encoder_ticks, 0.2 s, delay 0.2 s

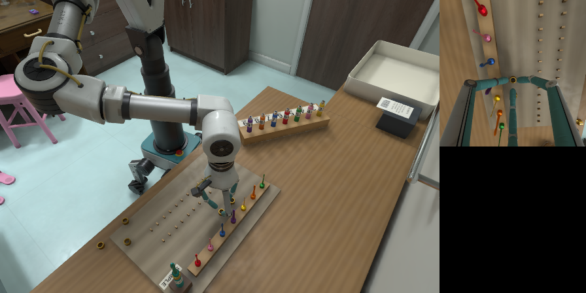R joints 55 63 -69 94 73 -79 -103, 549 -449 46, 0 0 -100, -68 73 0, 24, tips 0 -18 199, 16 9 200, -16 9 199. Torso joints 394. Base. Camera 723 -790 724, -31 60 -74, 89 45 -1
2677,2764,1258,3117,2881,1145,871,24,0,-18,199,16,9,200,-16,9,199,394,0,0,2048

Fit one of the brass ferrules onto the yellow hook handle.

2659,2751,1252,3094,2868,1169,865,24,0,-19,200,16,9,200,-16,10,200,394,0,0,2048
